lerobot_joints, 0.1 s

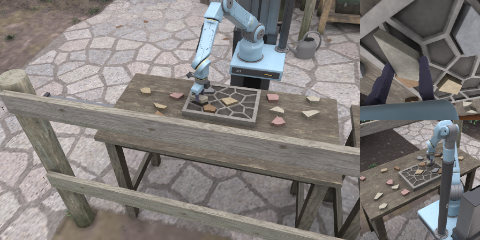R joints 31 42 16 98 -27 49 -96, 562 -186 83, 1 1 -100, -96 27 0, 42. Torso joints 520. Base. Camera 1862 172 1184, -68 -26 -69, -30 95 -6
{"j1.pos": 31.2, "j2.pos": 41.6, "j3.pos": 15.6, "j4.pos": 98.2, "j5.pos": -26.9, "j6.pos": 49.0, "j7.pos": -96.2, "grip.pos": 58, "t1.pos": 519.8, "forward.pos": 0.0, "left.pos": 0.0, "turn_left.pos": 0.0}

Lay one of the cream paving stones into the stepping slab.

{"j1.pos": 31.4, "j2.pos": 42.8, "j3.pos": 15.8, "j4.pos": 99.0, "j5.pos": -26.5, "j6.pos": 46.3, "j7.pos": -95.6, "grip.pos": 45, "t1.pos": 519.8, "forward.pos": 0.0, "left.pos": -0.1, "turn_left.pos": 0.0}
